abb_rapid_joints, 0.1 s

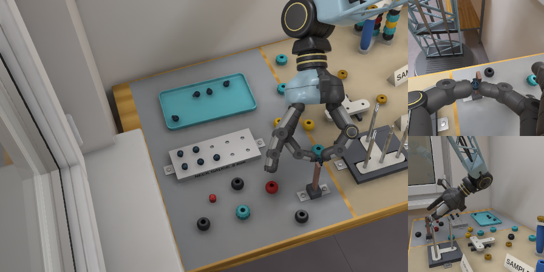R joints 22 59 50 101 -11 83 -45, 501 189 878, -79 14 -59, 17 99 0, 7, tips 0 -17 158, 30 94 176, 0 14 160, -30 94 176. Torso joints 447. Base. Camera -47 462 1715, 62 -6 -78, -19 -98 -8
MoveAbsJ [21.7,59.1,49.7,100.8,-10.7,82.9,-45.2], vmax, fine, tool0;
g_MoveTo 7.3;
Set_thumb [0.0,-17.1,158.5];
Set_index [30.3,94.3,176.4];
Set_middle [0.0,13.5,160.5];
Set_ring [-30.3,94.5,176.1];
Set_torso [447.5];
Set_base [0.0,0.0,0.0];

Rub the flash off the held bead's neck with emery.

MoveAbsJ [21.3,59.8,49.2,100.7,-11.0,82.3,-45.3], vmax, fine, tool0;
g_MoveTo 0.0;
Set_thumb [0.0,-7.9,152.8];
Set_index [30.3,94.4,176.3];
Set_middle [0.0,-2.5,151.3];
Set_ring [-30.3,94.3,176.1];
Set_base [-0.1,0.0,0.0];
